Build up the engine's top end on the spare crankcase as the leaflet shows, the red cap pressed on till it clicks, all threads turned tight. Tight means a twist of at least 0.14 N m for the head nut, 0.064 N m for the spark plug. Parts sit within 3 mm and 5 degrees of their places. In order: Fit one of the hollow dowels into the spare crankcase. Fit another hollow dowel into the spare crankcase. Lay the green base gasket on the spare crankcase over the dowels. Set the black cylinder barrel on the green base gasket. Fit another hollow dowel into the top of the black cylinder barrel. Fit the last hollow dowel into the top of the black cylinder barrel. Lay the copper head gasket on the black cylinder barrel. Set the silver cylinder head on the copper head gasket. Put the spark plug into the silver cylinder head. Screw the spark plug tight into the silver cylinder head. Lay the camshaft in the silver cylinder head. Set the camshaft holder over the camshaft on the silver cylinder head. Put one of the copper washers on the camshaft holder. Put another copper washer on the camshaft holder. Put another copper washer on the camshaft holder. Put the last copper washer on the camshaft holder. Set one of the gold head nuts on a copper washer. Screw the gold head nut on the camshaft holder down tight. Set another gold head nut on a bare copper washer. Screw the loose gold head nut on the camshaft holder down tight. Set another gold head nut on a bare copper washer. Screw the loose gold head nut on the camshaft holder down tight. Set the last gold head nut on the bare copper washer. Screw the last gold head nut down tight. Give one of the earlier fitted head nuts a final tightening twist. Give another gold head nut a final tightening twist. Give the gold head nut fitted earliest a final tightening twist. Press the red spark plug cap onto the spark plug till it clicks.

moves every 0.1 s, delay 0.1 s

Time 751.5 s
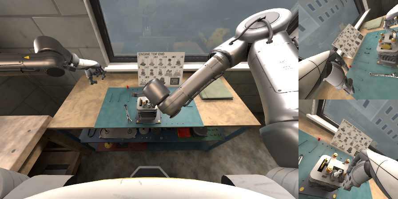C550 R507614343500600504535497594000t518538622i520559620m507549568r488547560e575529335 L427593364500600500442500419014t516470623i518428624m507453580r489456571e355524279 E500550

R499506499499536499500t502515495i501492498e468509506
R498506499500530500500t502515495e474510504
R498506499500517500500t502515495e487509503
Rt501514495i500492498m500500501
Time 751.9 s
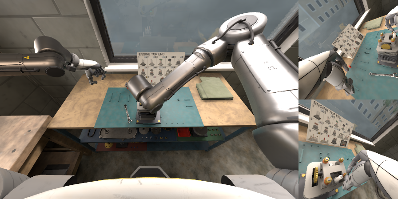C550 R507614343502600503572497569000t518538622i521559620m507549568r488547560e566530337 L427593365500600500442500419014t516470623i518428624m507453580r489456571e355524279 E500550

Rt501507497i500498500m500499504r501498504
Rt499498499i498506502m500500507r501499505
Rt499494500i498509503m500499511r501496508
Ri498510504m500500510r500498507
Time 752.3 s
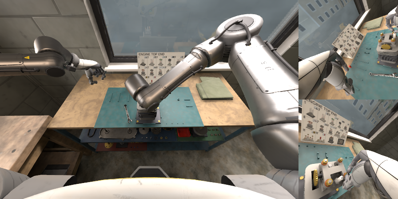C550 R506615343502600502573497568000t518539621i520562620m507547571r489545564e566531337 L427594365500600500442500419014t516470623i518428624m507453580r489456571e355524279 E500550

Rt499495501r500499506
Ri498509505
Ri498509506 L502499499
Ri497510506
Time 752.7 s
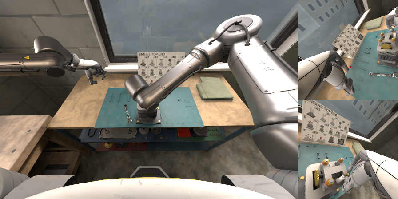C550 R506615343502600503573497568007t517533622i519564620m507547580r489544571e566531337 L428594364500600500442500419013t516470623i518428624m507453580r489456571e356524279 E500550

Ri497511507
Ri497513507
R503504499i497514508
R503501499i497514508e498495499
R502495499500500500500i500499499e496488498
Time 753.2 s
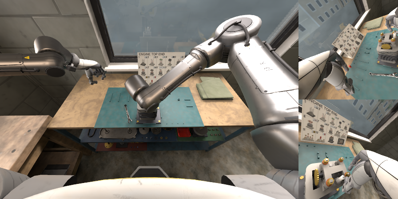C550 R507615342502600502574497568014t517532622i516578628m507547580r489544571e566530336 L428594364500600500442500419013t516470623i518428624m507453580r489456571e356524279 E500550

Ri501492496
Ri502492496
hold
hold
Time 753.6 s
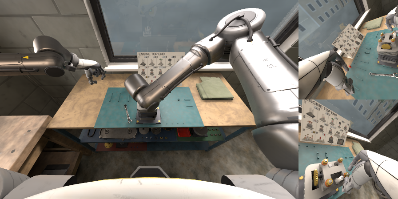C550 R507614342503600502573497568010t517532622i518570624m507547580r489544571e565528336 L428593364500600500442500419013t516470623i518428624m507453580r489456571e356524279 E500550

hold
hold
R501500499500484500500
R501501499500468500500
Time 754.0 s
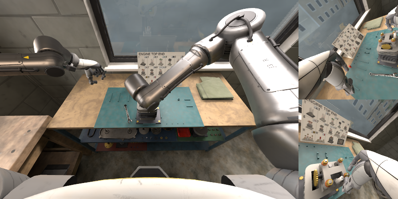C550 R506614342502600502568497574010t517532622i518570624m507547580r489544571e567528335 L428593364500600500442500419013t516470623i518428624m507453580r489456571e356524278 E500550

R503501499500461500500e529497495
R503502499500460501500
R502502499500460501500
R502502499500460501500e541500489
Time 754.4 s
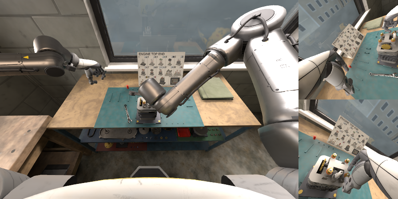C550 R507615343501600503517497599010t517532622i518570624m507547580r489544571e580527333 L428593364500600500442500419013t516470623i518428624m507453580r489456571e355524278 E500550

R501502499500459501500
R501501498500462501500e542500486
R502500498500476501500
R502500499500491502500t500501500i500498500
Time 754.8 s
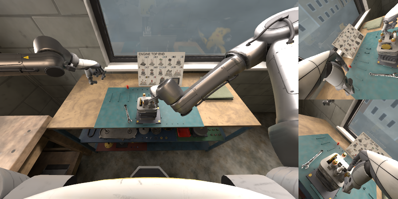C550 R506616343500600503468497595010t517532622i518570624m507547580r489544571e593526328 L427594364500600500442500419013t516470623i518428624m507453580r489456571e355524278 E500550

Rt501505500i500495500
Ri500495500
Rt501504500i501495500
Rt500502499i500498499m500500499r500500499
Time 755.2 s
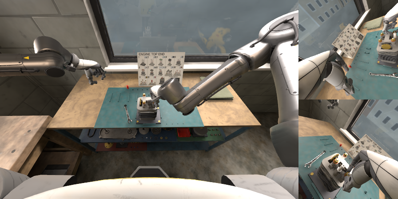C550 R507616343499600503467497594005t517535623i519565624m507547580r489544571e595527328 L427594364500600500442500419013t516470623i518428624m507453580r489456571e355524278 E500550

R501499499t500504498i500496497m500500497r500500497
Rt500506498i500496497m500500496
Rt500505499i500497499r500500497
Ri500498500m500500497r500500497
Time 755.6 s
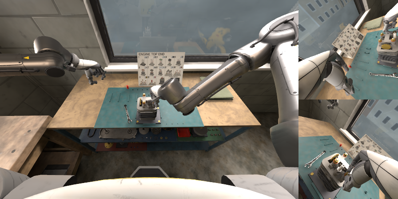C550 R506616343499600503467497594001t517537622i519562622m507547576r489544568e595527328 L427594364500600500442500419013t516470623i518428624m507453580r489456571e355524278 E500550

Rt500504499i500498500m500500497r500500497
Rt500505498i500498499m500500497r500500497
Rm500500497r500500497
R501499499500501500500t501508498i501495498m500500497r500501497
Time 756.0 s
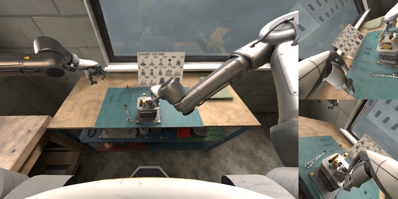C550 R506616343499600503467497594002t517537622i519562622m507547573r490544564e595527328 L427594364500600500442500419013t516470623i518428624m507453580r489456571e355524279 E500550

R501499499500508500500t501512496i502490496m500500497
R501500499500517500500t501515495i502488494m500500497r500501498
R500500499500521500500t501515494m500501497r500501498e476500509
R501500499500522499500t501515494
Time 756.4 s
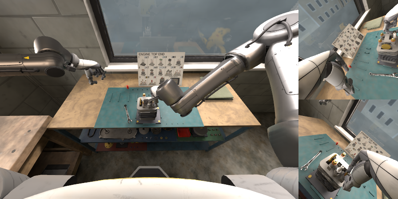C550 R506616343499600503486497599001t517537622i519562622m507548569r489545562e590528330 L427594364500600500442500419013t516470623i518428624m507453580r489456571e355524279 E500550

R501499499500521499500t501514495i502490495r499501499
R502499499500521500500t501515495i502488495
R502499499501521500500t501511497i501493497r500501499
R502500498501522499500t501509497i501494498e477501507
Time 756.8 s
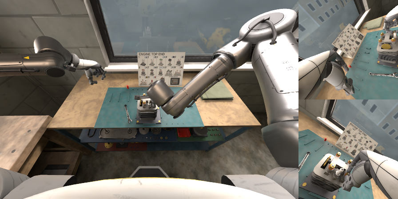C550 R507616343500600503517497599002t517537623i519561623m507548568r489546561e581528333 L428594364500600500442500419013t516470623i518428624m507453580r489456571e356524278 E500550

R501500498500522499500t501507497i501496498
R500500498500520500500t501508497i501495498
R500500499500512500500t501509497i501493497
R501499499t501510497i501492496
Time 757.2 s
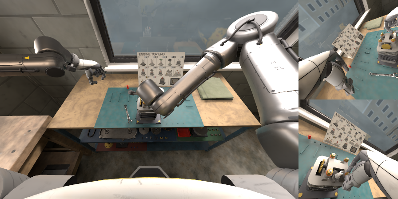C550 R507616343501600503543497590001t518538622i519562623m507548568r489547560e574529335 L428594364500600500442500419013t516470623i518428624m507453580r489456571e356524278 E500550

Rt501511497i502491496
Rt501512496i502490495
Rt501510497i502492496
Rt500503499i500497499
Rt500499500i499500500
Ri499501500
Rt500499500
Rt500499500i500501500
Rt500497500i500503500
Rt499496499i499504499
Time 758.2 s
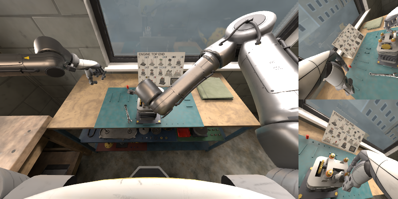C550 R507616343501600503543497590004t517535622i519564623m507548568r489547560e573529335 L427594364500600500442500419013t516470623i518428624m507453580r489456571e355524278 E500550

Rt500497500m500500501r500500501
Ri500503501m500499506r500498505
Ri500502501
Rm500500506r500499506
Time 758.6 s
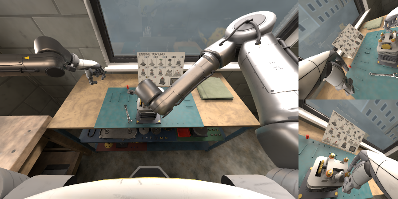C550 R507616343501600503543497590009t517532622i518568623m507548571r489545563e573529335 L427594364500600500442500419013t516470623i518428624m507453580r489456571e355524278 E500550

Rm500500506r500499506
Rm500500506r500499506
hold
hold
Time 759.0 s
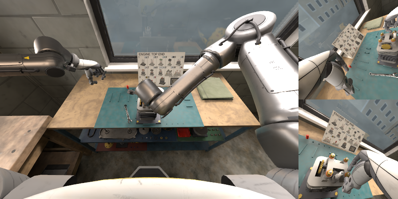C550 R507616343501600503543497590010t517532622i518569623m507547579r489544570e573529335 L427594364500600500442500419013t516470623i518428624m507453580r489456571e355524278 E500550

R501493499
R501486499
R499477499501497500500e502480495
R497474498500493500500e505478494
